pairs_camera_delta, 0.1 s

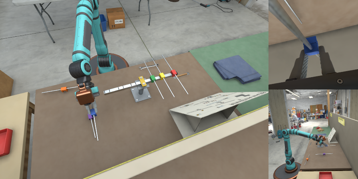R -220 114 660, 22 96 15, 95 -25 18, 24. Camera 788, 3 -52 -85

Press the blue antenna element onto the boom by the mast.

position x=+47 y=-58 z=+6 rotation rx=+0.1 ry=-0.1 rz=-0.3 grip=-23
